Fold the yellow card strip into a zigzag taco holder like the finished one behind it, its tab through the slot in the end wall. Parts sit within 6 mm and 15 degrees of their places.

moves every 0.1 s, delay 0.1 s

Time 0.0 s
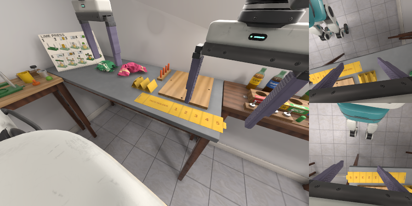C542 R538549296500600500418500557128e588495242 L453540357500600500418500557128e404492303 E535542

hold
B500500503
B500500511
B500500523
L499500500 B500500535
B500500545
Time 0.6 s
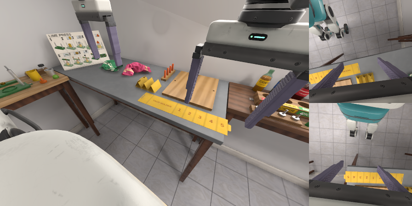C542 R538549296500600500418500557128e588495240 L453540357500600500418500557128e405492304 E535542

R499500500 L499500500 B500500553
L499500500 B500500560
B500500567
R499500501 L499500499 B500500572
B500500575
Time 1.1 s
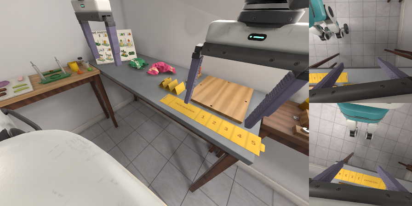C542 R538549296500600500418500557128e588495239 L453540356500600500418500557128e407492305 E535542

L499500500 B500500576
B500500575
B500500573
B500500569
B500500564
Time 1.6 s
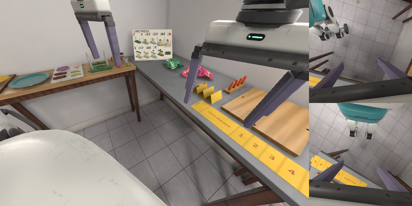C542 R538549297500600500418500557128e588495239 L452540356500600500418500557128e406493305 E535542

B500500557
L501500500 B500500548
R501500499 B500500538
B500500528
L501500500 B500500517
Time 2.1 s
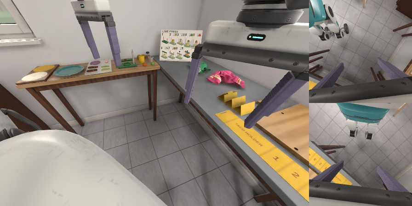C542 R538549296500600500418500557128e588495241 L453540356500600500418500557128e405493304 E535542

R501500500 L502500500 B501500504
B506500490
R501500500 B514500474
L502500502 B523499458
R502501501 B531498446
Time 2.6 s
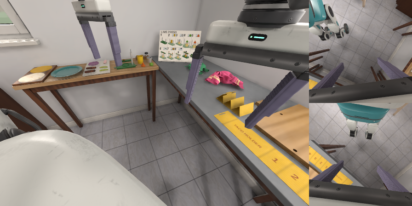C542 R538549296500600500418500557128e587495243 L453540357500600500418500557128e402493301 E535542

B535498438
L502500500 B537498434
B536498435
B533498441
B527499452
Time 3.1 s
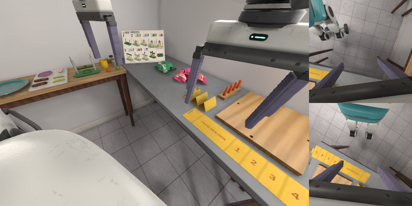C542 R538549296500600500418500557128e586495242 L453540357500600500418500557128e402492299 E535542

B519499465
L498500499 B510499481
hold
R498499499 L497499498
hold
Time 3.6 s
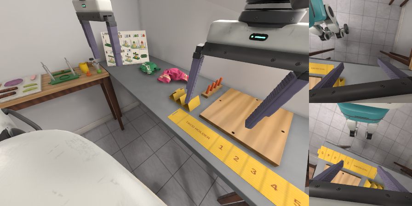C542 R538549296500600500418500557128e588495242 L453540357500600500418500557128e405492303 E535542

hold
L501501501
hold
hold
hold
E492501
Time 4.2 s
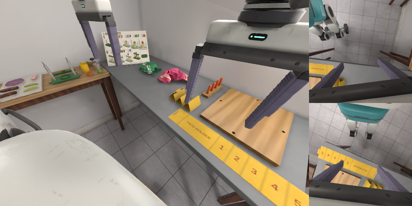C542 R538549296500600500418500557128e588495242 L453540357500600500418500557128e404492303 E535542

E468505
E435510
E406515
E392517
E397516
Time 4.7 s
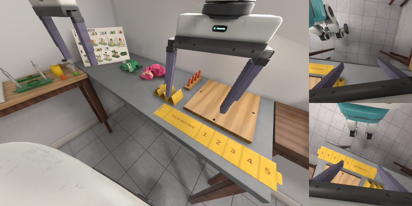C544 R522548303500600500407500537128e583494261 L426539343500600500407500537128e390492280 E522544

E421513
hold
hold
hold
hold
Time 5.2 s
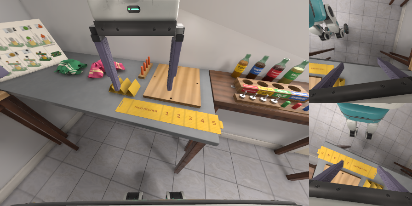C547 R493547306500600500400500498128e565493291 L389538306500600500400500498128e380490234 E499547

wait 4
L499500500
L497501501501501500500
L494502502503503501500
L492503503504504501500e497502492
L490504503505505501500e498502490
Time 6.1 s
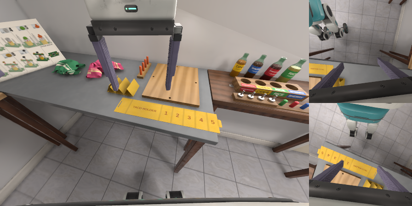C548 R492547306500600500400500497128e565493291 L387538305499600502400499500128e379491232 E499547

L488505504506506502500e496504489
L486506505507507502500e494507489
L484507506507509503500e494508488
L483508507508510504500e494509487
L483508509509512504500e493511485
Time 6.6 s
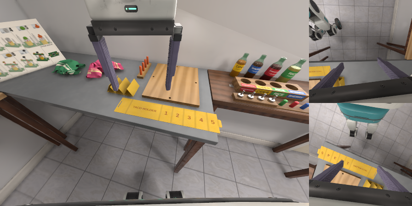C548 R492547306500600500400500497128e565493291 L380541308497599514401495513128e377494226 E499547

L484509510510514505500e492513485
L484510512511515506500e492515484
L486511514512516507500e491518485
L489511516512518508500e491519486
L492510519512520510500e492520488
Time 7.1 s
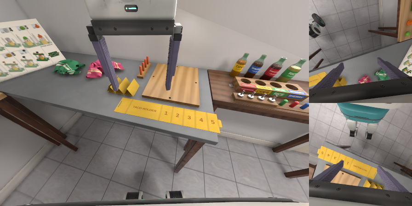C548 R492547306500600500400500497128e565493291 L370547315493593537411478539128e371505217 E499547

L497509521513522511500e492522490
L503508524514524513500e492524492
L509506527515526515500e492525495
L517503529516527516500e492527498
L524498532518528518500e493526501
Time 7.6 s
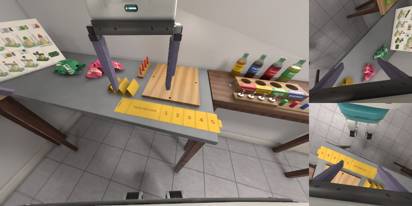C548 R492547306500600500400500497128e565493291 L371551327495580560441449562128e368515213 E499547

L531492535520528520500e494524505
L536483538524528524500e494526508
L539470542530528529500e495525513
L538457541533524531500e496519516
L533452535534519529500e497514517
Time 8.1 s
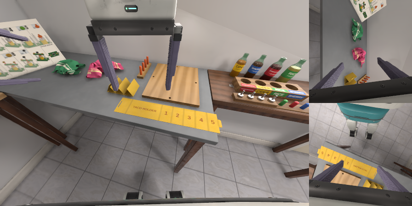C548 R492547306500600500400500497128e565493291 L388544348508546588506411546128e364530217 E499547

L530451526533515526500e498511515
L529454517531513525500e499509515
L533457510530513524500
L538462503528514523500
L545468495527517522500
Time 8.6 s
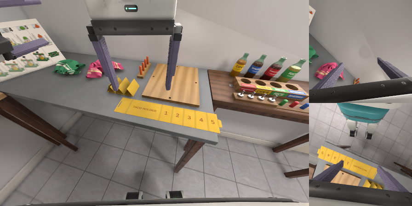C548 R492547306500600500400500497128e565493291 L407518361526496597558421481128e363536227 E499547

L551474488526519522500
L554482482524521522500
L555491477522523521500
L550501474518524519500e503501521
L544508472515523518500e503499520
